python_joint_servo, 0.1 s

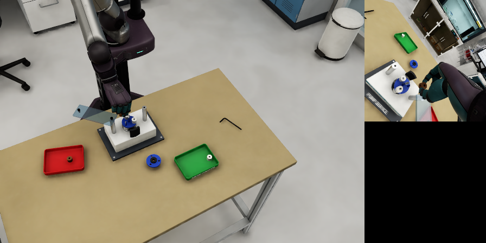R joints 72 25 61 109 -12 24 -32, 523 -124 185, 4 -13 -99, 95 31 0, 5, tips 16 32 124, 15 60 125, 7 44 65, -10 41 57, -21 40 52. Torso joints 671. Base. Camera 1347 -325 1255, -52 29 -80, 43 90 5
arm.servo_j([1.264, 0.438, 1.066, 1.900, -0.211, 0.422, -0.557])
arm.gripper.move(0.005)
arm.move_thumb(0.016, 0.032, 0.124)
arm.move_index(0.015, 0.060, 0.125)
arm.move_middle(0.007, 0.044, 0.065)
arm.move_ring(-0.010, 0.041, 0.057)
arm.move_little(-0.021, 0.040, 0.052)
torso.move(0.671)
base.move(0.000, 0.000, 0.000)

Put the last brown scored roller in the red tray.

arm.servo_j([1.379, 0.533, 1.112, 1.800, -0.242, 0.516, -0.658])
arm.gripper.move(0.000)
arm.move_thumb(0.017, 0.045, 0.119)
arm.move_index(0.018, 0.047, 0.121)
arm.move_middle(0.007, 0.045, 0.063)
arm.move_ring(-0.010, 0.042, 0.057)
arm.move_little(-0.021, 0.041, 0.051)
